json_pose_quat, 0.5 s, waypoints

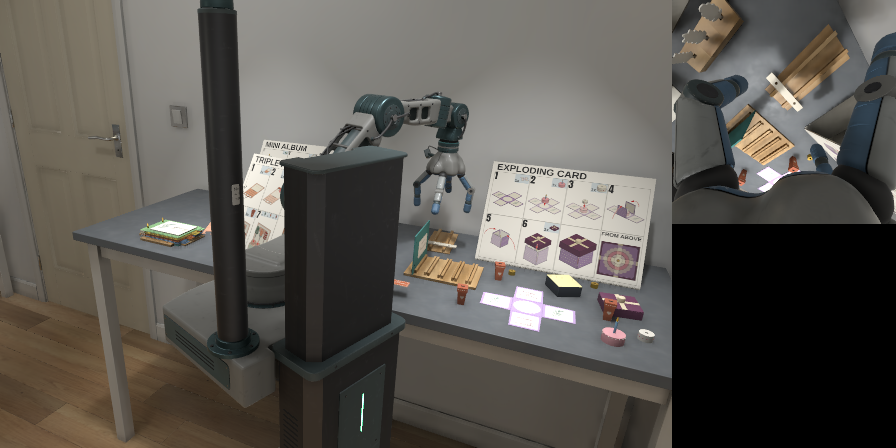R 51 -645 144, 0 1 -100, -91 -41 0, 126, tips 0 -72 158, 124 0 138, 0 73 157, -124 0 138. Base. Camera -679 553 557, 66 -68 -33, -71 -70 3
{"arm": {"position": [0.051, -0.645, 0.144], "rotation": [0.004, -0.838, 0.545, 0.001], "gripper": 0.126, "thumb": [0.000, -0.072, 0.158], "index": [0.124, 0.000, 0.138], "middle": [0.000, 0.073, 0.157], "ring": [-0.124, 0.000, 0.138]}, "base": [0.000, 0.000, 0.000]}

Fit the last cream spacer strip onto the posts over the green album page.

{"arm": {"position": [0.048, -0.648, 0.024], "rotation": [0.000, -0.840, 0.543, 0.000], "gripper": 0.125, "middle": [0.000, 0.073, 0.158]}}
